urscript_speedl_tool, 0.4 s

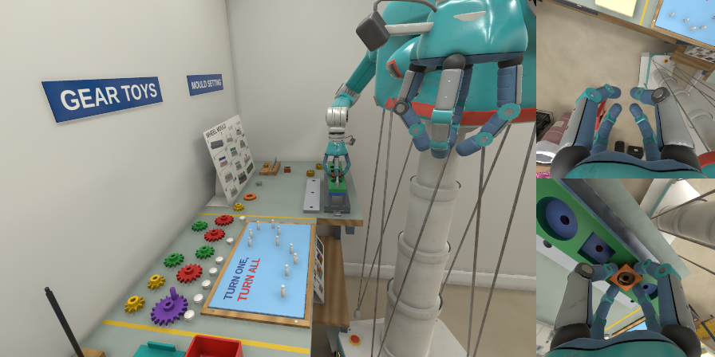R 239 373 940, 1 100 -2, -20 -2 -98, 33, tips 0 -23 122, 24 0 123, 0 23 123, -22 0 123. L 179 78 265, -1 100 0, -76 0 65, 21, tips 0 18 123, 18 0 123, 0 -17 123, -17 0 123. Base. Camera 477, -3 37 93, 100 7 0

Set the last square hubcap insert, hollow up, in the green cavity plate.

speedl(in_tool([-0.081, -0.097, -0.033, 0.00, 0.00, -0.03]), a=5) # right
rq_move(175) # right
set_thumb([0.000, -0.006, 0.000]) # right
set_index([0.002, 0.000, 0.000]) # right
set_middle([0.000, 0.006, 0.000]) # right
set_ring([-0.007, 0.000, 0.000]) # right
speedl(in_tool([0.000, 0.000, 0.000, 0.00, 0.00, 0.00]), a=5) # left
rq_move(211) # left
set_thumb([0.000, 0.000, 0.000]) # left
set_index([0.000, 0.000, 0.000]) # left
set_middle([0.000, 0.000, 0.000]) # left
set_ring([0.000, 0.000, 0.000]) # left
set_base([0.000, 0.000, 0.000])
